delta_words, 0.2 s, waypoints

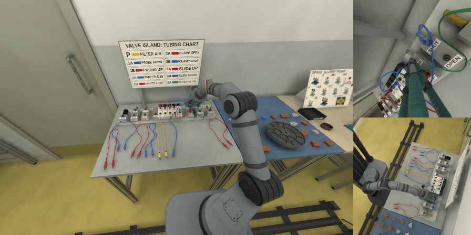R 99 556 725, -21 81 55, 96 29 -5, 14. Base. Head -5 44. Camera 634, 0 69 72, 100 0 0

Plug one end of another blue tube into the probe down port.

R left 1 down 7 tipnear 1 tipright 1 close 14 B500500500
